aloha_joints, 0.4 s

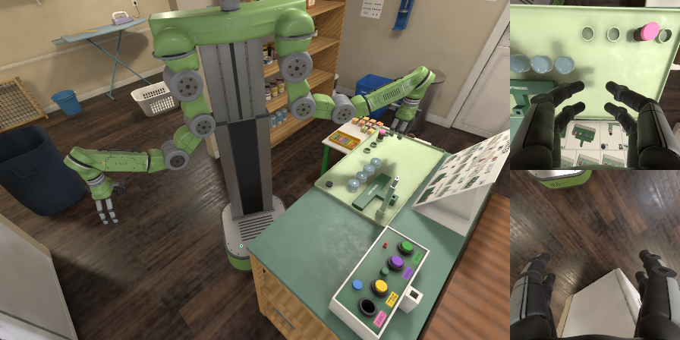R joints 75 -6 45 79 106 164 37, 188 -583 107, 0 0 -100, 100 -10 0, 126, tips 18 -74 147, 18 74 147, -18 74 147, -18 -74 147. L joints 80 12 51 52 115 154 -26, 166 683 159, 1 0 -100, -49 87 0, 30, tips 19 23 147, 18 -24 147, -18 -23 147, -18 23 147. Torso joints 696. Base. Camera 927 -115 853, -72 11 -69, 22 97 -8
[1.401, 0.209, 0.894, 0.906, 2.011, 2.688, -0.448, 0.24, 0.019, 0.023, 0.147, 0.018, -0.024, 0.147, -0.018, -0.023, 0.147, -0.018, 0.023, 0.147, 1.301, -0.108, 0.783, 1.386, 1.844, 2.868, 0.641, 1.00, 0.018, -0.074, 0.147, 0.018, 0.074, 0.147, -0.018, 0.074, 0.147, -0.018, -0.074, 0.147, 0.696, 0.000, 0.000, 0.000]

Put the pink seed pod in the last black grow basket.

[1.589, 0.314, 0.766, 0.876, 2.119, 2.552, -0.524, 0.24, 0.019, 0.023, 0.147, 0.018, -0.023, 0.147, -0.018, -0.023, 0.147, -0.018, 0.023, 0.147, 1.300, -0.109, 0.783, 1.386, 1.844, 2.868, 0.641, 1.00, 0.018, -0.074, 0.147, 0.018, 0.074, 0.147, -0.018, 0.074, 0.147, -0.018, -0.074, 0.147, 0.696, 0.000, 0.000, 0.000]
